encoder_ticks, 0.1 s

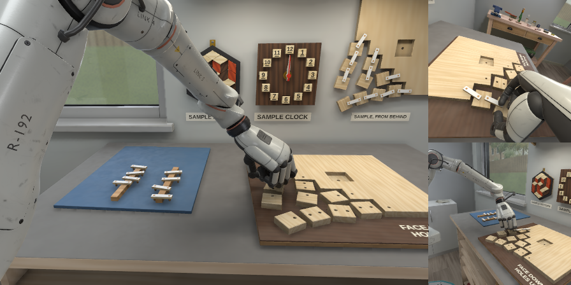R joints 43 28 94 -62 60 105, 463 -541 34, 23 -14 -96, -65 -76 -5, 4, tips 25 48 155, 26 85 156, 9 62 105, -14 57 94, -30 55 85. Torso joints 524. Base. Camera -145 -185 389, 90 -28 -32, -30 -95 -1
2539,2365,3121,1346,2730,3238,4,25,48,155,26,85,156,9,62,105,-14,57,94,-30,55,85,524,0,0,2048

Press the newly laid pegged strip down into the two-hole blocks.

2538,2375,3124,1343,2721,3252,4,25,48,155,25,86,157,9,61,105,-14,57,94,-30,56,84,524,0,0,2048
